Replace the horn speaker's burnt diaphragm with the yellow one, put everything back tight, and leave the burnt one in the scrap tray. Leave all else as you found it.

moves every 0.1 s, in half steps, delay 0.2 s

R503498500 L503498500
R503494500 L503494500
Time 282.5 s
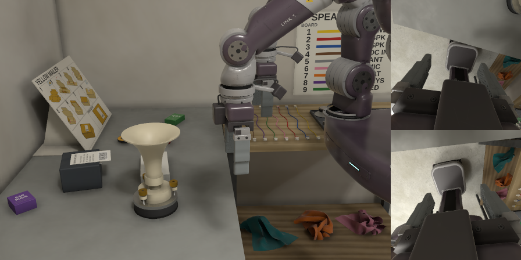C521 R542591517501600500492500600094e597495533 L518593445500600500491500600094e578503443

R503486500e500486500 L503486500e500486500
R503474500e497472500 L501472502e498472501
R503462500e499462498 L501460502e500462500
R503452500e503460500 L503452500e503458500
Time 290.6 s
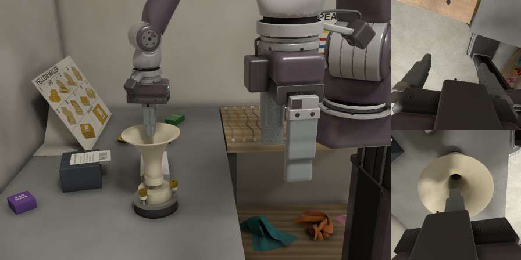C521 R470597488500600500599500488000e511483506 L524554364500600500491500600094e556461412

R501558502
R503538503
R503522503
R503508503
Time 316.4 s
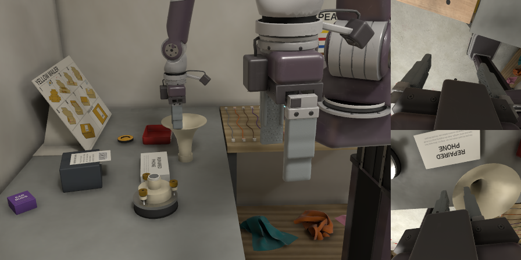C521 R483611542500600501493499600032e507487540 L523554364500600500491500600094e557462413

R472498396496552501500
R471498395497550503500
R471498395497550503500
R471500395496552501500
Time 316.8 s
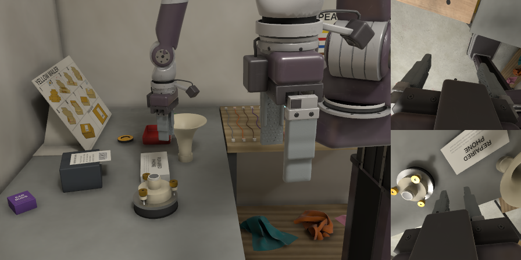C521 R477611519500600501532499595032e504488524 L523554364500600500491500600094e557462413

R471504395497552500500
R471514397497552500500
R472536402496550501500
R475554409496544501500
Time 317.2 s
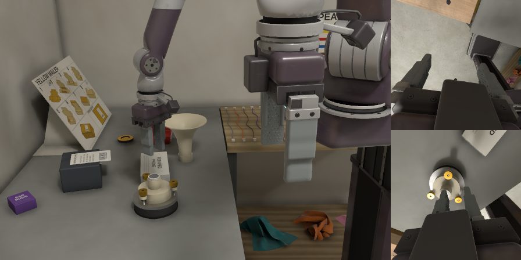C521 R471611499500600501562499578032e503492509 L523554364500600500491500600094e557462413

R481550433497534503500
R488536460497522503500
R496518483
R500506497498502501500
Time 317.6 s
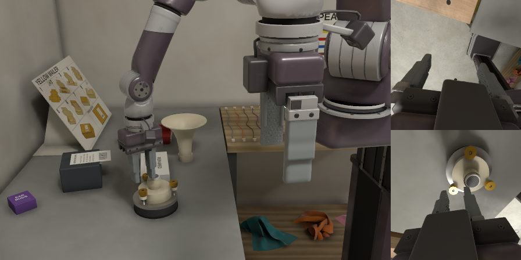C521 R465622479500600501585499553032e500505498 L523554364500600500491500600094e557462413

R501500502
hold
hold
R501504502
R503510503
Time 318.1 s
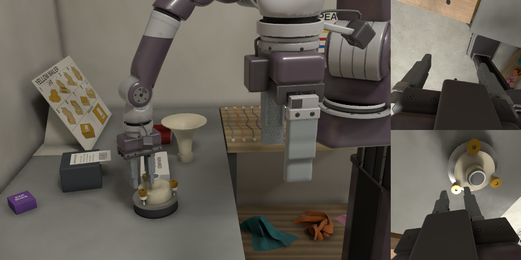C521 R464623478500600500586500551032e500508496 L523554364500600500491500600094e557462413

R503518503
R503524503
R503522500
R501516502500492500482
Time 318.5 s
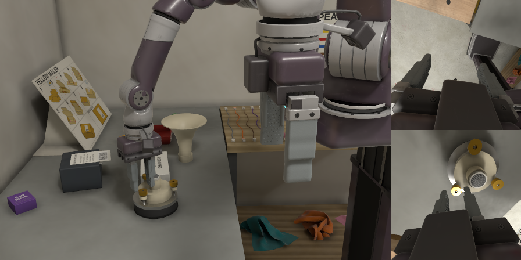C521 R465625478500600500586500551032e499510496 L523554364500600500491500600094e557462413

R501506502500452500500
R503500503500408500500
R501500502500388500500
R501498502501384502500
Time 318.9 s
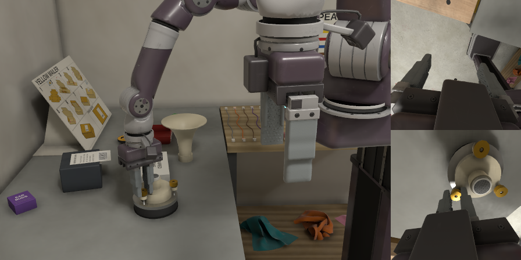C521 R465630478500600500577500564021e498513495 L523554364500600500491500600094e557462413

R501498502501382502500
R501498502500384500500
R501498502500384500500
R501498502501384502500
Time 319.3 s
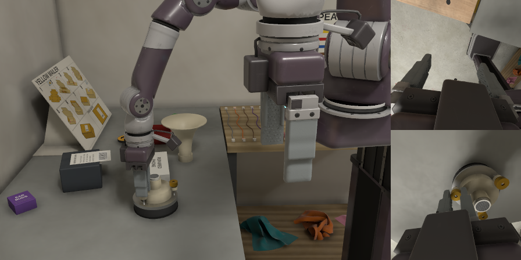C521 R465630478500600500500500600020e498513495 L523554364500600500491500600094e557462413

R501498502501384502500
R503498500501384502500
R503498500501384502500
R503498500501384502500
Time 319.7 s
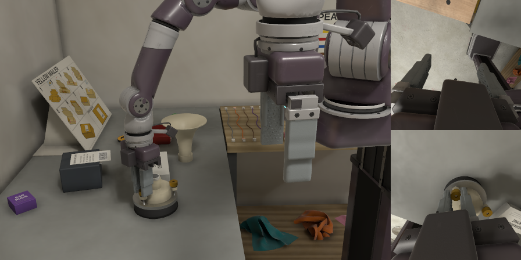C521 R465630478500600500423500563020e498513496 L523554364500600500491500600094e557462413

R503498500500384500500
R503498500500384500500
R503498500500384503500
R503498500500384503500
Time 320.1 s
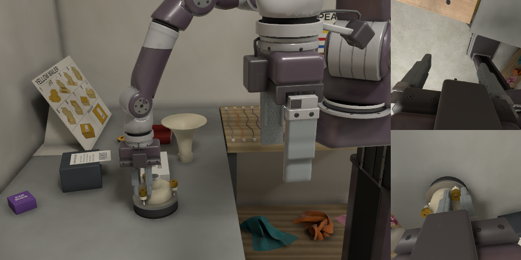C521 R465630478500600500402500480020e498513496 L523554364500600500491500600094e557462413

R503498500500384500500
R503498500500384500500
R503498500500384500500
R503498500501392502500
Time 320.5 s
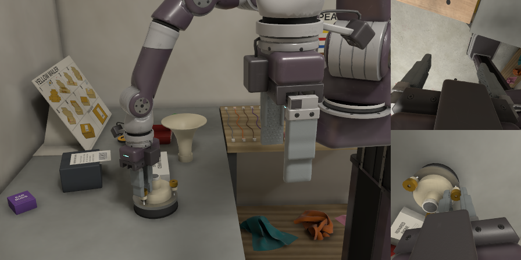C521 R465630478500600500454500411020e498513496 L523554364500600500491500600094e557462413

R503498500498434501500
R503498500500476500500
R503498500500496500500
hold
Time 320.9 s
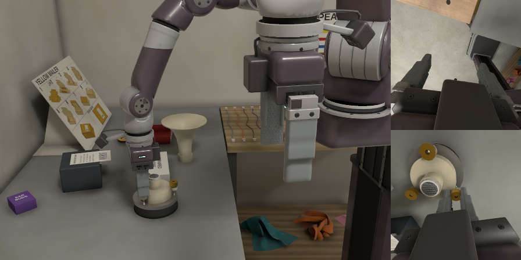C521 R465630478500600500522500402020e498513496 L523554364500600500491500600094e557462413

R503498500499510498510
R503498500499552498508
R501498502498594501500
R503498503498614501500
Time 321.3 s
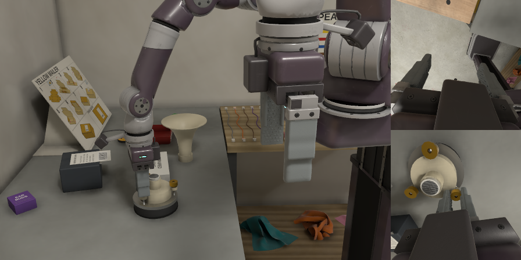C521 R465630478500600500524500403030e498513495 L523554364500600500491500600094e557462413

R503498503499618498500e493496498 Le499502498
R501498502499616498500
R501500502499616498500
R501500502500618500500
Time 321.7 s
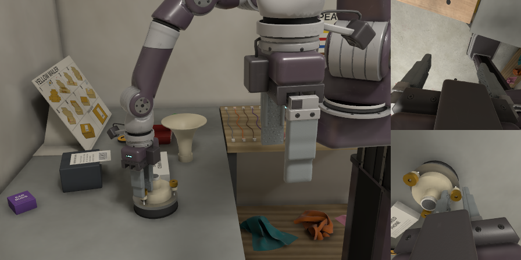C521 R465629478500600500457500410028e498512495 L523554364500600500491500600094e557462413

R503498503500618500500
R503498503497616500500
R501498502497616500500
R501498502499616498500
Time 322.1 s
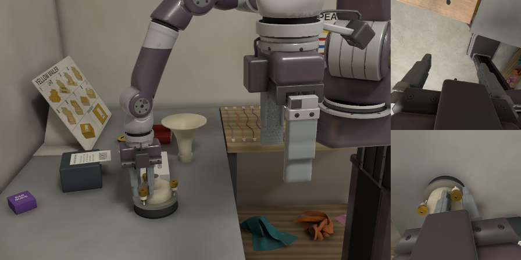C521 R465630478500600500403500477028e498513495 L523554364500600500491500600094e557462413

R501498502499616498500
R501498502499616498500
R501498502499618498500
R501498502500618500500
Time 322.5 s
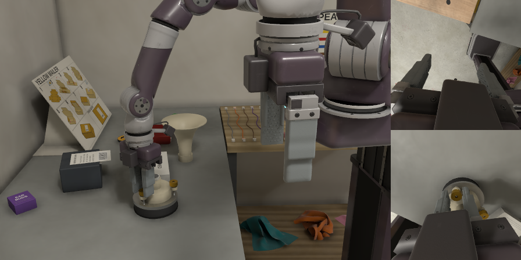C521 R465630478500600500429500570028e498513495 L523554364500600500491500600094e557462413

R503498503500616500500
R501498502497616500500
R501498502497616500500
R501498502499616498500
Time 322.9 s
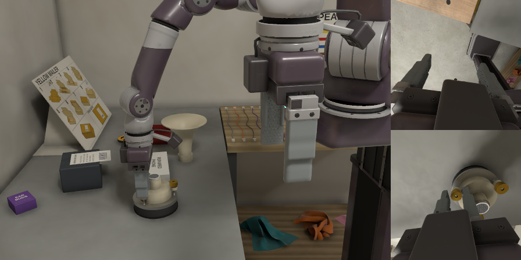C521 R465630478500600500499500600028e498513495 L523554364500600500491500600094e557462413

R501498502499618498500
R503498503500618500500
R503498503500616500500
R503500500497616500500
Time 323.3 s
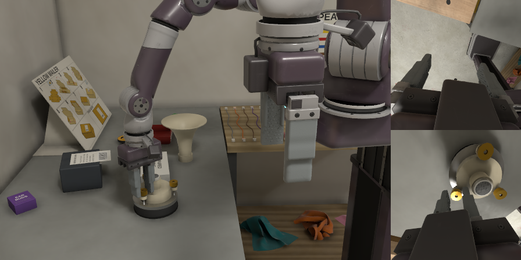C521 R465629478500600500584500554028e498513495 L523554364500600500491500600094e557462413

R501500502497616500500
R503498503500616500500
R503498503500600500487
R501498502500518500500
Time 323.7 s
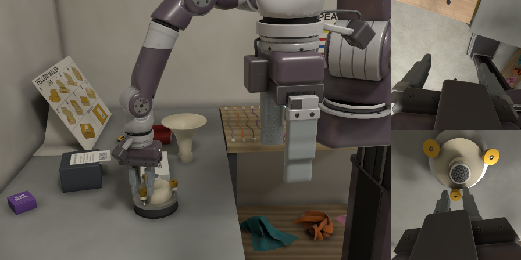C521 R465630478500600499598500479028e498513496 L523554364500600500491500600094e557462413

R501498502500430500500
R501498502501390502500
R503498503501382502500
R503498503501382502494
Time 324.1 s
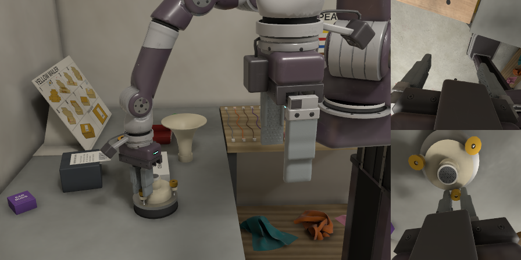C521 R465630478500600500583500445020e498513495 L523554364500600500491500600094e557462413

R503498503500384500500
R501498502500384500500
R501498502501382502500
R501498502501382502500
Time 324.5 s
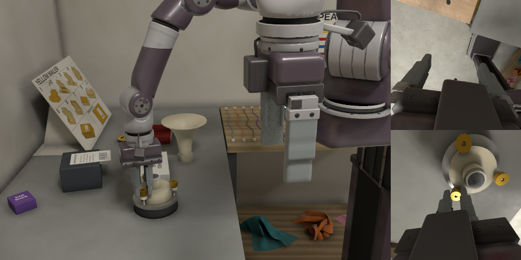C521 R465630478500600500595500530020e498513495 L523554364500600500491500600094e557462413

R501498502501382502500
R501498502501384502500
R501498502501384502500
R501498502501384502500
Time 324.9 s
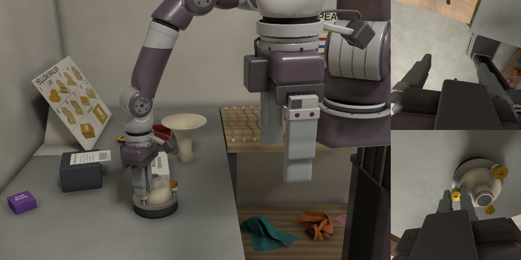C521 R465629478500600500525500597020e498513495 L523554364500600500491500600094e557462413

R501498502501384502500
R501498502501382502500
R501498502501382502500
R501498502501384502500
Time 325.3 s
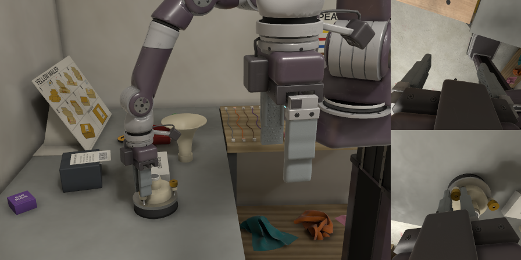C521 R465629478500600500441500580020e498513496 L523554364500600500491500600094e557462413

R501498502501384502500
R503498500501382502500
R503498500501382502500
R503498500500382503500
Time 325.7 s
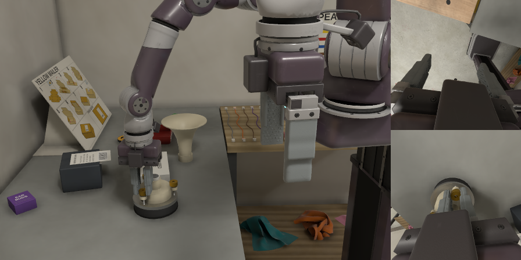C521 R465629478501600500400501504020e498513496 L523554364500600500491500600094e557462413

R503498500500384503500
R503498500500384503500
R503498500501384502500
R503498500501384502500
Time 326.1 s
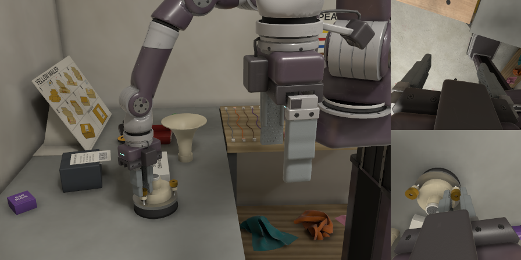C521 R465629478500600500427500431020e498513496 L523554364500600500491500600094e557462413

R503498500500390500500
R503498500500432500500
R504498502500478500500
hold
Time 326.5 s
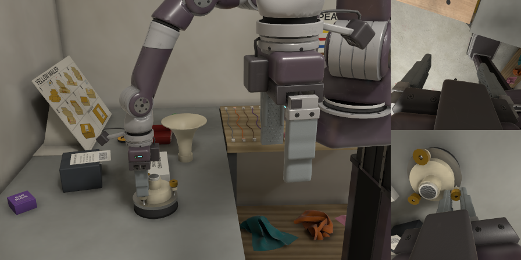C521 R465629478500600500507500400020e499513496 L523554364500600500491500600094e557462413

hold
R504498502500550500510
R504498502499600498508e493498498 Le499502498
R501498502499618498500
